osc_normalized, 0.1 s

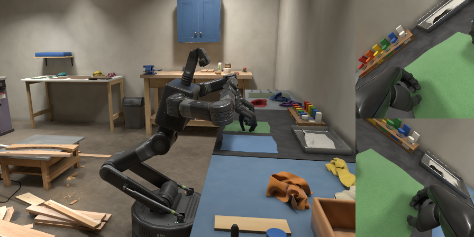R 463 -108 16, 1 7 -100, 100 0 1, 20, tips 15 29 125, 24 65 126, 6 64 125, -10 40 66, -21 39 60. L 463 100 16, 1 -7 -100, -100 0 -1, 9, tips 15 -35 124, 24 -59 126, 6 -59 126, -10 -40 65, -21 -39 58. Base. Camera 435 -1715 459, -21 95 -24, 98 21 -2

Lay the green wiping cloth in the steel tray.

[0.001, 0.000, -0.004, 0.000, 0.000, 0.000, 0.79, 0.000, 0.014, -0.003, 0.004, -0.020, -0.006, 0.000, -0.009, -0.004, 0.000, 0.000, 0.000, 0.000, 0.000, 0.000, 0.000, 0.000, 0.000, 0.000, 0.000, 0.000, 1.00, -0.001, -0.024, 0.000, 0.002, 0.016, 0.004, 0.000, 0.018, 0.005, 0.000, 0.000, 0.000, 0.000, 0.000, 0.000, 0.000, 0.000, 0.000]
